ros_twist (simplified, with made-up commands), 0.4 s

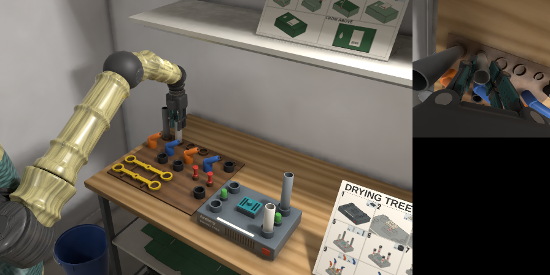R 951 7 112, 0 0 -100, 0 -100 0, 28. Camera -209 -933 988, 70 47 -54, 56 -83 0

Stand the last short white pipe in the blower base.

twist: {linear: {x: -0.024, y: -0.032, z: 0.141}, angular: {x: 0.00, y: 0.00, z: 0.00}}
gripper: {position: 0.017}
